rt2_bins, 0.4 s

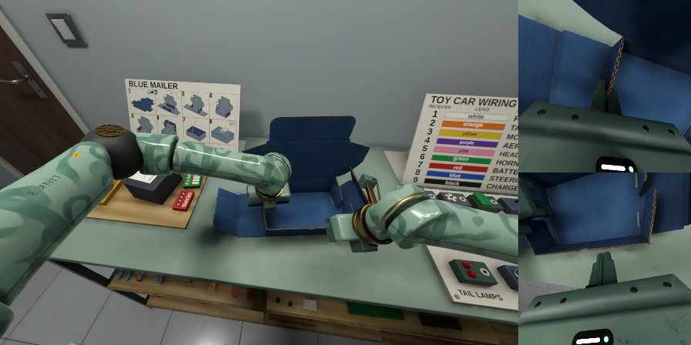R 409 -134 887, 32 23 -92, 27 -95 -14, 0. L 505 39 821, 24 6 -97, 25 -97 0, 2. Base. Head 8 46. Camera 167 11 1319, 69 10 -72, 14 -99 0

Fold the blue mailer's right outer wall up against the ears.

0 129 135 115 130 131 121 243 128 128 126 128 128 128 255 128 128 128 128 128
